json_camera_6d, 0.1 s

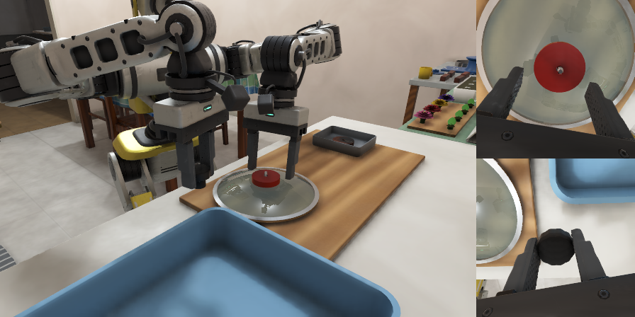R -61 23 500, 1 91 42, -51 37 -78, 36. L 63 18 630, -6 95 30, -85 -21 49, 70. Base. Camera 339, -1 -91 -42
{"right": {"position": [-0.061, 0.023, 0.500], "rotation": [0.858, 0.208, -0.470, -0.514, 0.365, -0.776], "gripper": 0.036}, "left": {"position": [0.063, 0.018, 0.630], "rotation": [-0.528, 0.229, -0.818, -0.847, -0.205, 0.490], "gripper": 0.070}, "base": [0.000, 0.000, 0.000]}

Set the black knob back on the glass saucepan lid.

{"right": {"position": [-0.031, 0.015, 0.526], "rotation": [0.899, 0.173, -0.402, -0.438, 0.375, -0.817], "gripper": 0.000}, "left": {"position": [0.072, 0.009, 0.642], "rotation": [-0.512, 0.090, -0.854, -0.848, -0.216, 0.485], "gripper": 0.070}, "base": [0.000, 0.000, 0.000]}
